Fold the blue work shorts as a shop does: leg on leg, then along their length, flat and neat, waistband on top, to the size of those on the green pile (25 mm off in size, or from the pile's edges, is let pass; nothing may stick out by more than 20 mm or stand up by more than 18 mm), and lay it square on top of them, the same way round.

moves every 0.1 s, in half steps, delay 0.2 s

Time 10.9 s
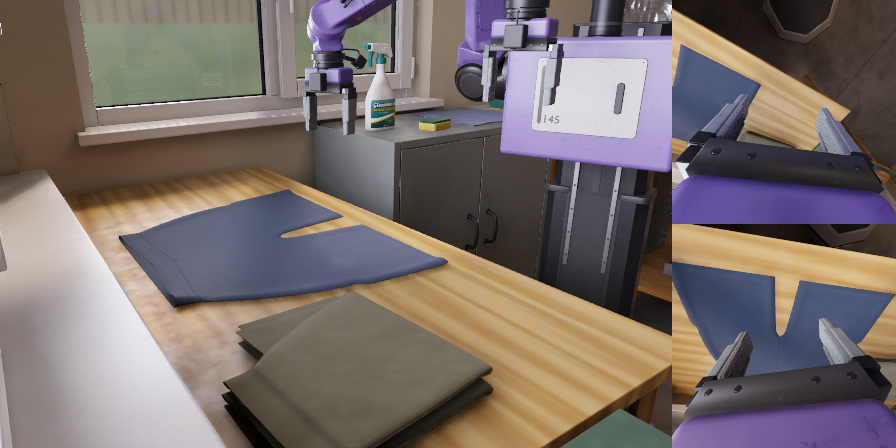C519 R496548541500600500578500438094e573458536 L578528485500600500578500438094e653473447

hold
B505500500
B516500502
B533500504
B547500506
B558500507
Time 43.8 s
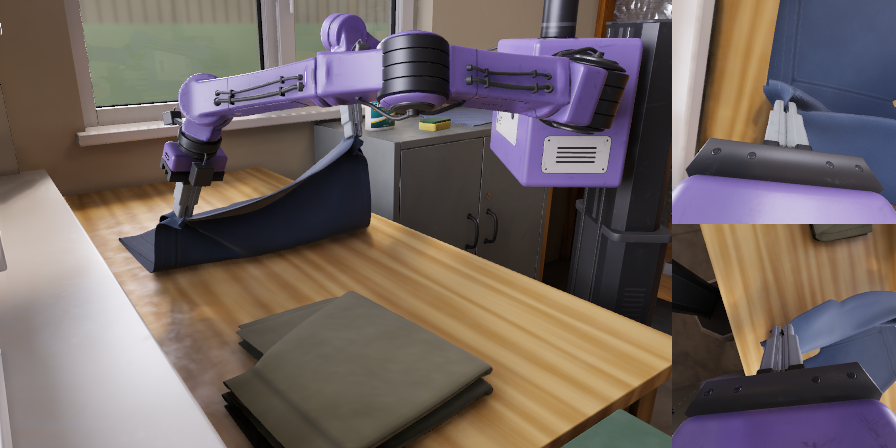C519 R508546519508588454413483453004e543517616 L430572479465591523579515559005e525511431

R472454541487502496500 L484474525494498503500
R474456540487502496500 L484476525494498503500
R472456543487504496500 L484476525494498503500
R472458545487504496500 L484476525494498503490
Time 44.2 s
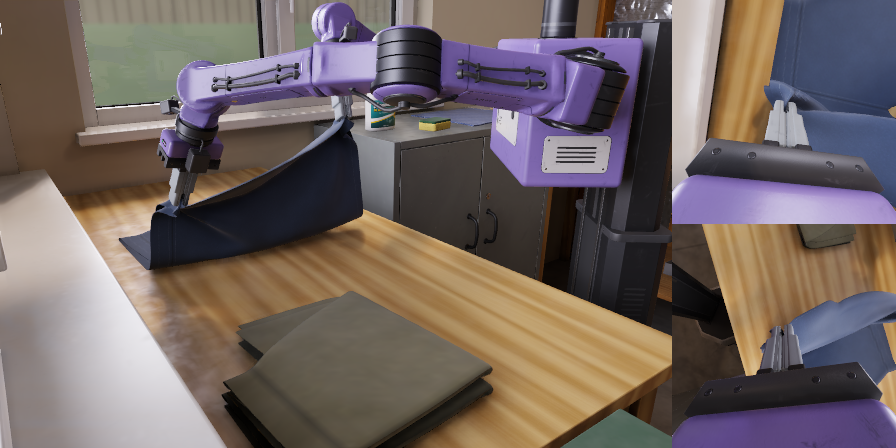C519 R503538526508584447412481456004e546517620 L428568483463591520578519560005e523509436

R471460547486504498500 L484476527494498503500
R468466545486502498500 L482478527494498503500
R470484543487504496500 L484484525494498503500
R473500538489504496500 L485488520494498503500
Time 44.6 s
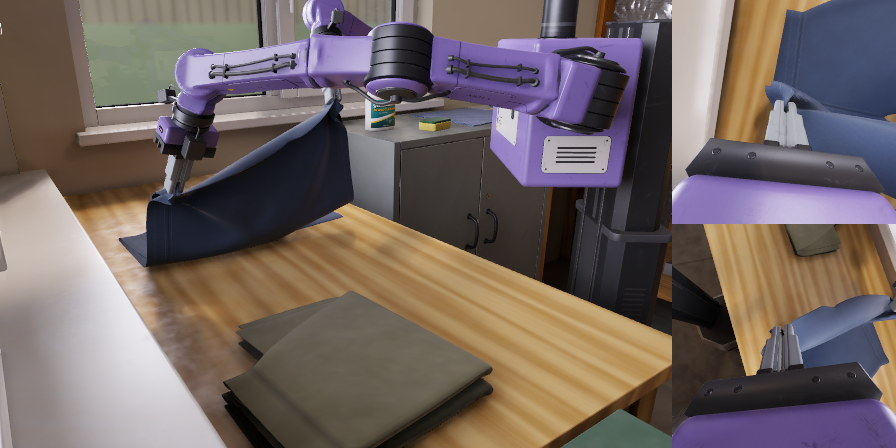C519 R497530535509579439411479460004e549516624 L424563488462591516577522560004e522508446

R480514529491502497500 L488494516
R487516522494502499500 L492496511496498503500
R492514513 L495498507
hold
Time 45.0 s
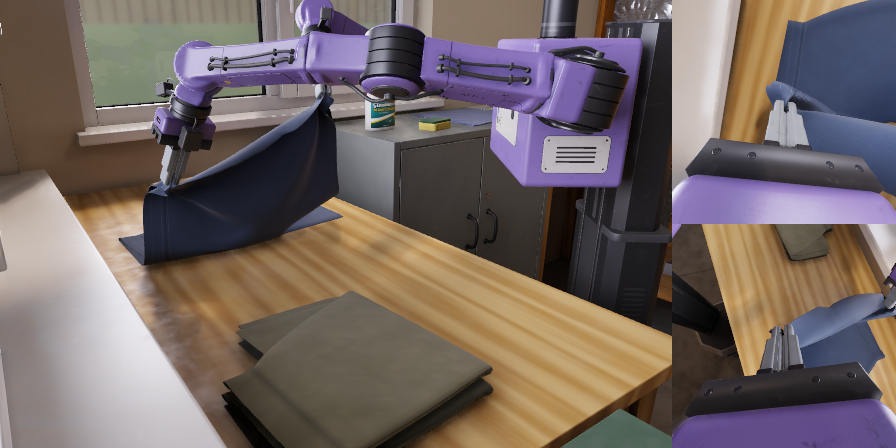C519 R493530542509574434410478463004e551518626 L422562492461591513576524560004e521509453

hold
R502500500500500500500 L500498500
hold
hold
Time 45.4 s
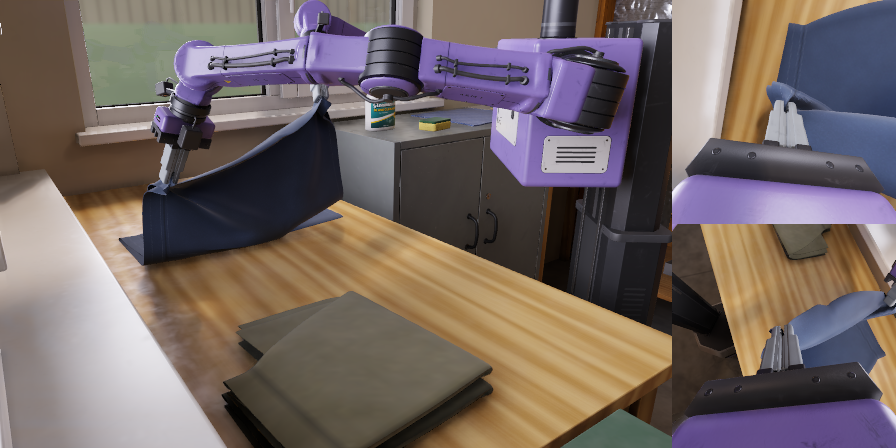C519 R492531543509574433409478464004e551518626 L421561492460591512576526560004e521509454

hold
hold
hold
hold
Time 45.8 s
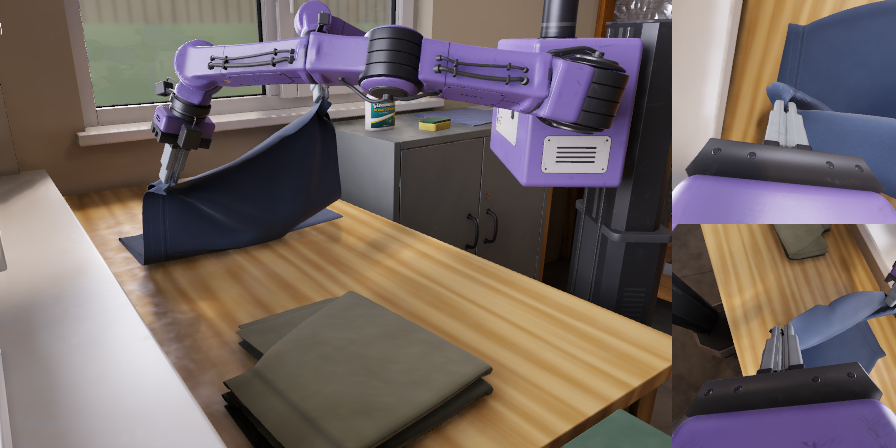C519 R492531543509573433409478464004e551519626 L421561493460591512576526560004e521509454

hold
R500498500
hold
R500498498 L500500498
L501500496 B500500499
R501500496 L501500494 B501500498
R501500496498498500500 L503498493 B501500496
R503500495 L503498493500498500500 B501500494
R503500495 L505500493 B501500493
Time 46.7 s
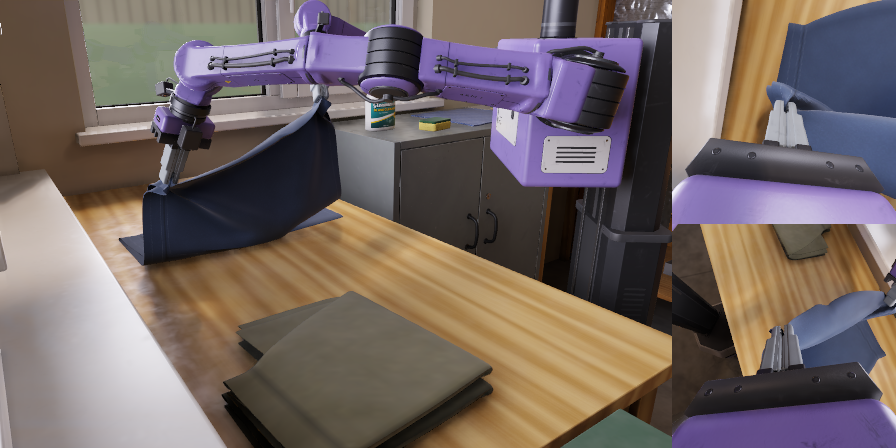C519 R492531543509573433409478464004e551518626 L421561492460591512576526560004e521509453

R505498493500498500500 L506498489 B502500492
R502498490 L507498481500498500500 B502500490
R502500484500496500500 L506500475 B502500489
R501500482500496500500 L508500472500496500500 B503500488
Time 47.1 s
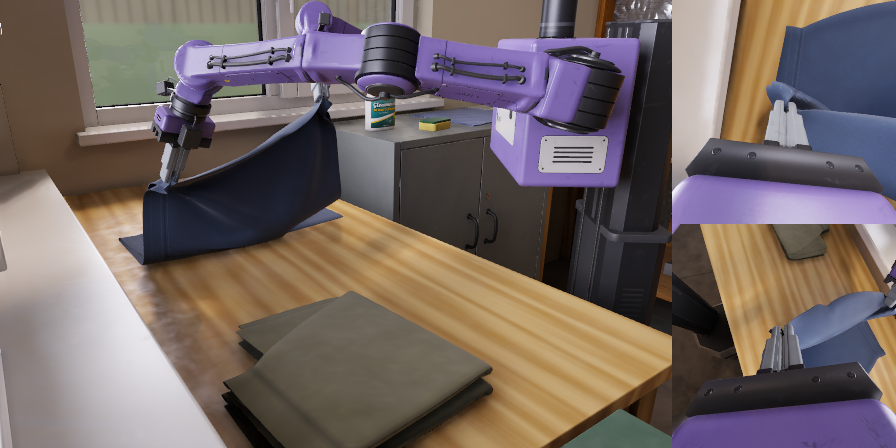C519 R493531544508573432409478465004e553519627 L421561495460591513576526559004e519508452

R503500479500496500500 L511498468500494500500 B503500487
R503498477500496500500 L513498464500494500500 B503500485
R504498475500494500500 L512500462500494500500 B503500484
R504498473500494500500 L514498457500494500500 B504500483
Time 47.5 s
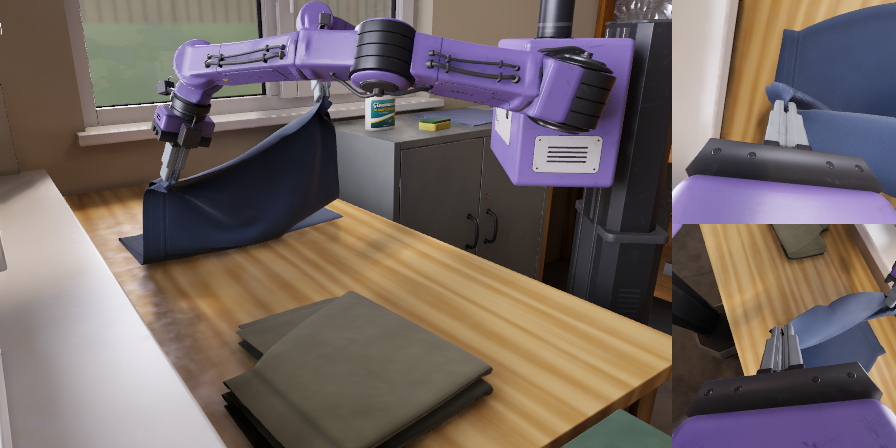C519 R492531545508573432409478465004e553519628 L421561496460591513577525559004e517507450

R503500469500494500500 L513500452500494500500 B504500482
R501500467500492500500 L514502447500492500500 B504500480
R503498465500492500500 L516500445500492500500 B505500479
R503498463500492500500 L518498443500492500500 B505500479
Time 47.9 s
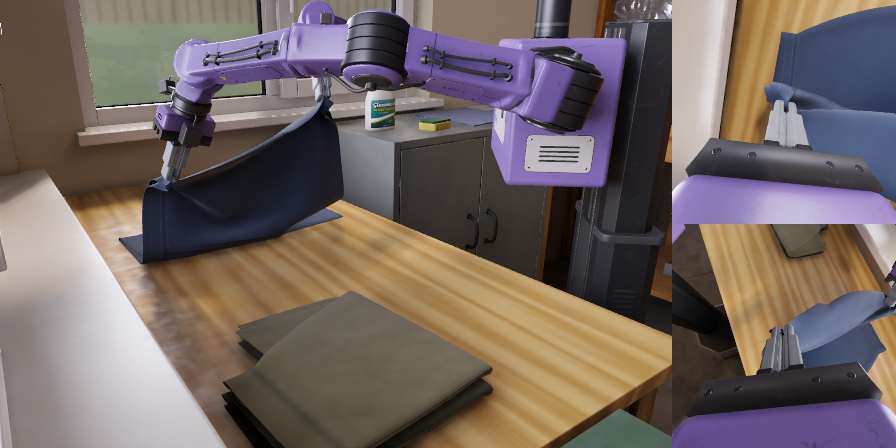C519 R493531546507573432408478467004e555518628 L421561498460591514578525558004e513504446

R502500461500492500500 L519498436500492500500 B505500478
R502500457500490500500 L518500433500490500500 B505500477
R504498457500490500500 L520500432500490498500 B505500476
R503498455500490500500 L520500430498490498500 B505500476
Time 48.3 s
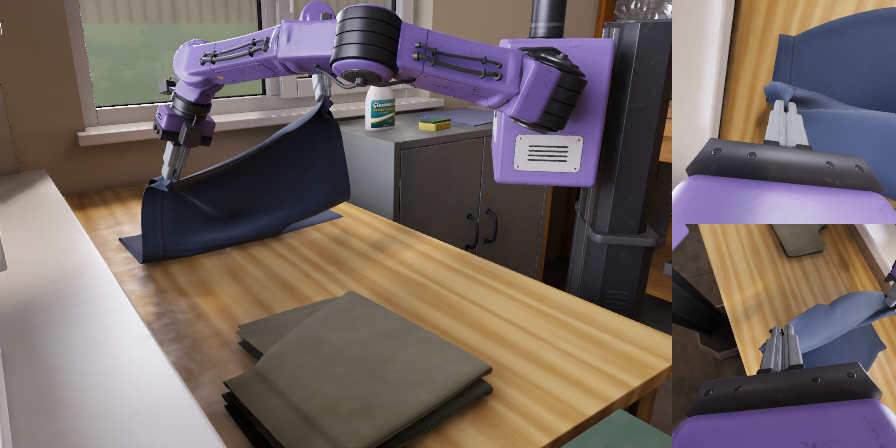C519 R493531547507573432408478467004e556518628 L420561499460591514578525557004e511503443

R503500455500490500500 L519500428498490498500 B505500475
R501500453500490502500 L519498426500490500500 B506500474
R503500451500490502500 L521500424500488500500 B506500474
R500500449500488500500 L520500420500488500500 B506500474
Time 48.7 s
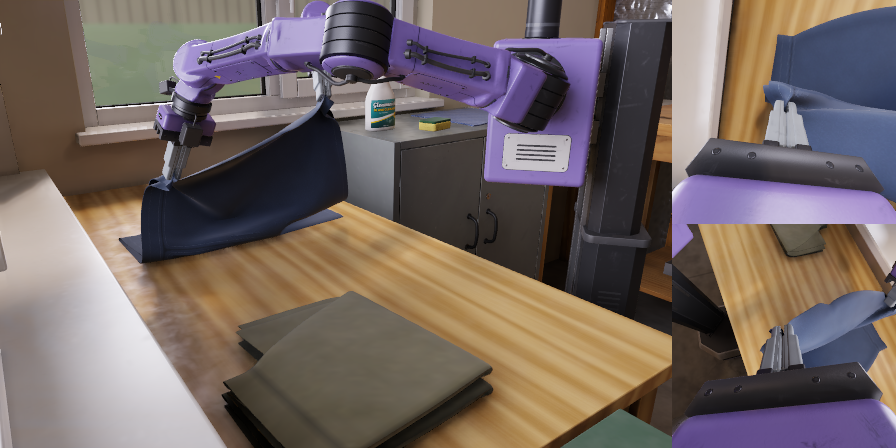C519 R493531548507573432408478467004e557517627 L421561500461591514578525557004e507501440

R502498449500488500500e473500466 L522500418500488500500 B506500474
R502498449500488500500e470502462 L522498418500488500500 B506500473
R502498447500490500500 L522498418500488500500 B506500472
R502502447500490500500 L522500418498488500500 B506500472
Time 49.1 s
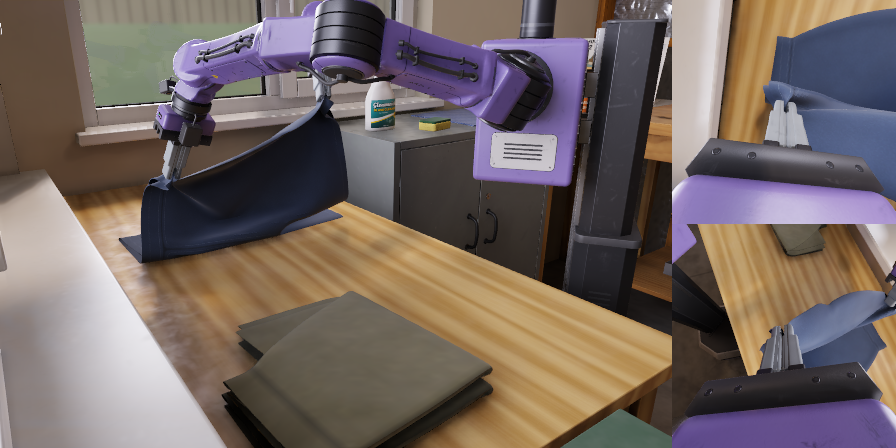C519 R493531548507573432408478467004e559516626 L420561501461591514578525557004e504501437

R502498447500488500500 L522498418498488500500 B506500473
R502500447500488500500 L522500416498488500500 B506500473
R502498445500488500500 L521500414500488498500 B506500473
R500498445498488500500 L521500414500488498500 B506500473
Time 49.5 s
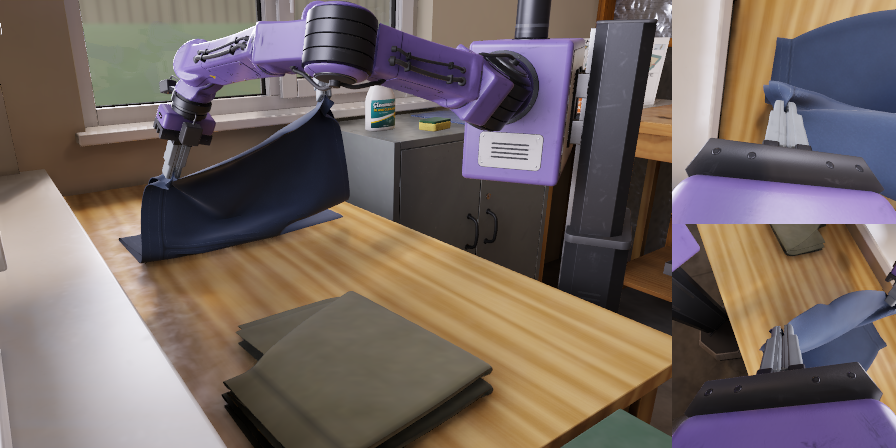C519 R493531548506573432408478468004e560516625 L420561501460591514578525557004e502502435

R500498447498488500500 L522500416500488500500 B506500473
R500500447500488500500 L522500418498488500500 B506500474
R502500447500488500500 L522500418498488500500 B506500474
R502500447500488502500 L522498418498488500500 B506500475
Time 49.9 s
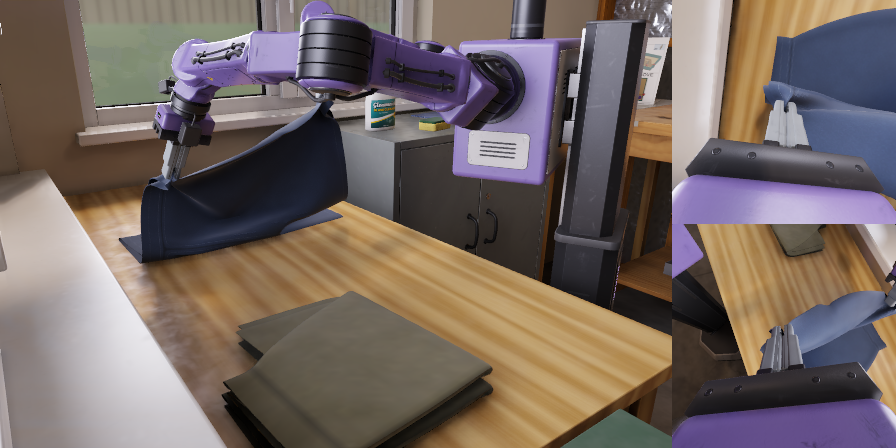C519 R493531548506573432408478468004e561515622 L420561501461591515579525557004e499508431

R500500449500488502500 L520500420500488500500 B505500475
R501498451500490500500 L521500422500488500500 B505500476
R501498451500490500500 L519500424500488500500 B505500477
R501498453500490500500 L519498426500490500500 B505500478
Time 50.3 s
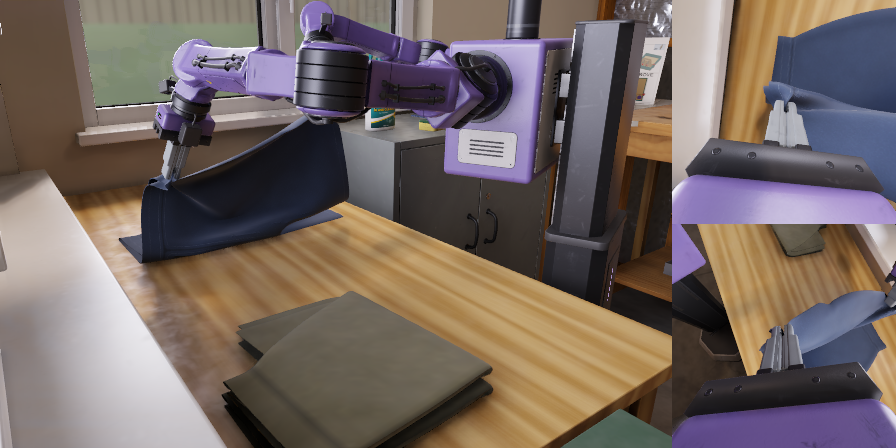C519 R493531548506573432408478467004e562514620 L420561500460591514578525557004e499517430

R501500453500488500500 L517500429498490498500 B505500478
R501500455500490500500 L518500431498490498500 B505500479
R502500457500490500500 L516500433498490500500 B505500480
R500500462500492500500 L516500435498490500500 B504500482
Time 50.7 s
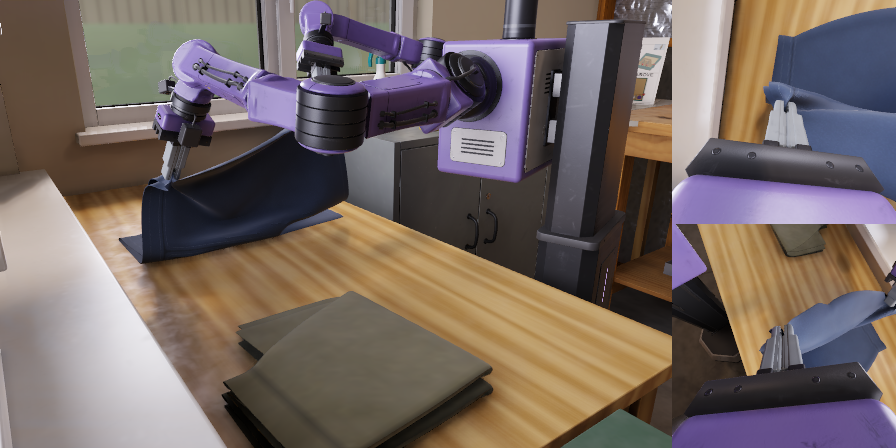C519 R493531547507573432408478467004e563513618 L420561499461591515578525557004e499525431

R500498462500492500500 L517500437500490500500 B504500482
R500498462500492500500 L515498439500490500500 B504500484
R501498464500492502500 L514498443500492500500 B503500485
R499500468500492500500 L513500450498492500500 B503500486
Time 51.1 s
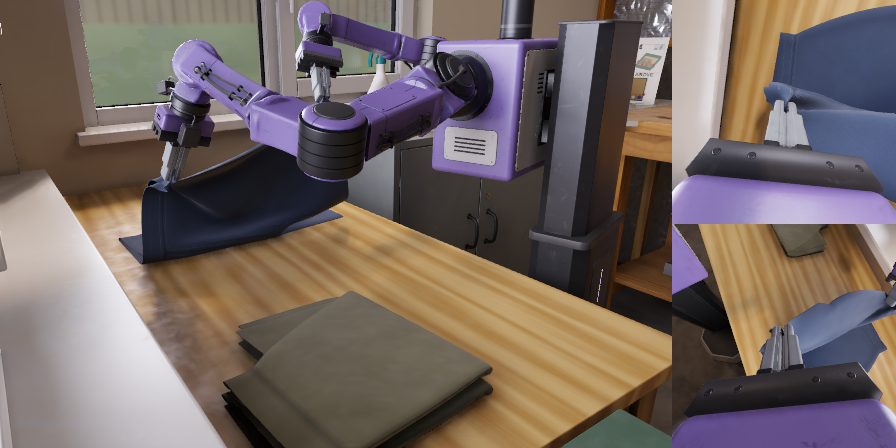C519 R493531546507573432408478467004e563512615 L420561498461591514578525558004e499534433

R501500469500492500500 L513500452498494500500 B503500487
R502498473500494500500 L511500456498494500500 B503500488
R500500476500494500500 L510498460500494500500 B502500490
R501500478 L509498464500494500500 B502500491
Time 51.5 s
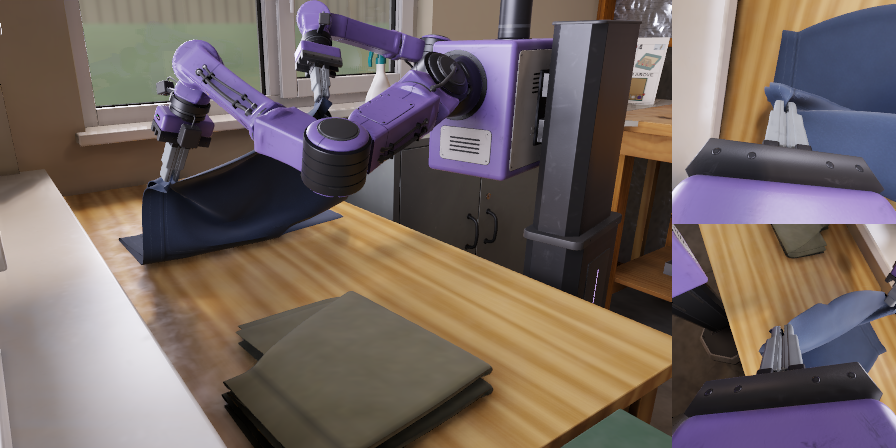C519 R492531545508573433409478466004e564512612 L421561496460591513577525558004e500540435

R501500480498494500500 L509498466500494500500 B502500493
R499498482 L508500471 B501500494
R500498486500496500500 L507500477498496500500 B501500496
R500498488 L505500481 B500500497
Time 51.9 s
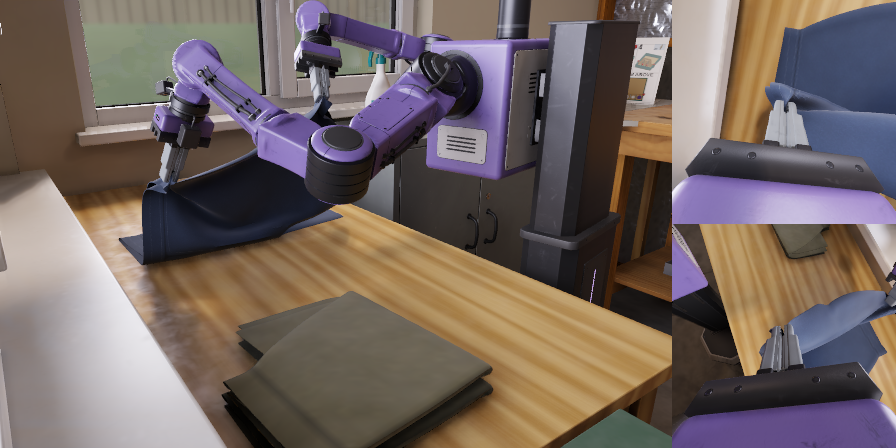C519 R492531544508573433409478465004e564511611 L421561495460591513577525559004e501542436

R501500492500498500500 L504498485500496500500
R502500498 L501500496500500500500 B500500500
R504500499 L502498500 B502500502
R506500499 L504500501 B503500503
